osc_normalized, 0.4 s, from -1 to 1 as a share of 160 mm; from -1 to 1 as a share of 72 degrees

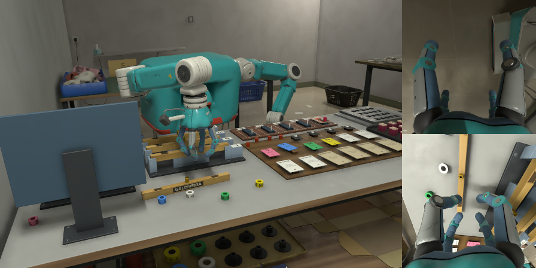R 637 -299 908, -1 1 -100, -71 71 1, 39, tips 0 -26 123, 27 0 123, 0 27 123, -26 0 123. L 147 398 545, 0 0 -100, 55 -83 0, 126, tips 0 73 123, 73 0 123, 0 -73 123, -73 0 123. Base. Camera 1358 -677 1241, -83 45 -33, 49 87 -4

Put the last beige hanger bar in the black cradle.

[0.108, -0.024, -0.197, -0.006, -0.001, -0.082, 0.37, 0.000, 0.000, 0.000, 0.000, 0.000, 0.000, 0.000, 0.000, 0.000, 0.000, 0.000, 0.000, 0.000, 0.000, 0.000, 0.000, 0.000, 0.000, -1.00, 0.000, 0.000, 0.000, 0.000, 0.000, 0.000, 0.000, 0.000, 0.000, 0.000, 0.000, 0.000, 0.000, 0.000, 0.000]
